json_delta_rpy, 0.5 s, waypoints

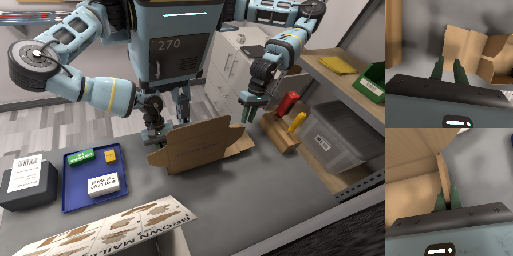R 437 -203 37, 54 5 -84, -12 -98 -13, 9. L 444 160 115, 27 -15 -95, -13 -98 12, 24. Base. Camera 793 -343 673, -53 37 -76, 44 89 12

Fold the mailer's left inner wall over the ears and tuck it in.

{"right": {"position": {"x": 4.9, "y": -21.0, "z": 0.0}, "rotation": {"roll": 0.4, "pitch": 0.0, "yaw": -0.1}, "grip": 0.00}, "left": {"position": {"x": 30.2, "y": 13.3, "z": -30.5}, "rotation": {"roll": -4.0, "pitch": 12.4, "yaw": -2.0}, "grip": 0.00}, "base": {"forward": -0.2, "left": 0.2, "turn_left": 0.0}}
